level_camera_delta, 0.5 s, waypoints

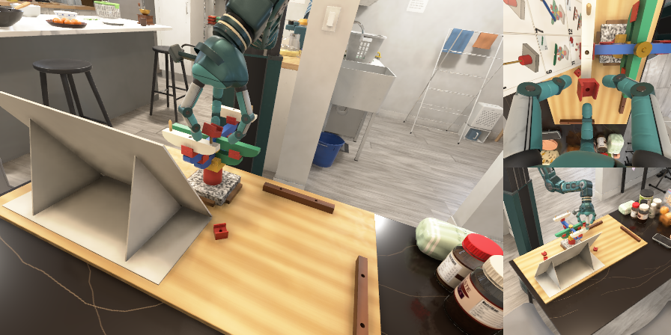R -45 204 439, -4 100 0, 80 3 60, 56, tips 0 -37 153, 31 18 153, -32 18 152. Base. Camera 444, 6 54 84, 99 -12 0

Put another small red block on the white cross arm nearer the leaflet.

R514457501500500500501t500500500i500500500m500500500 B500500500
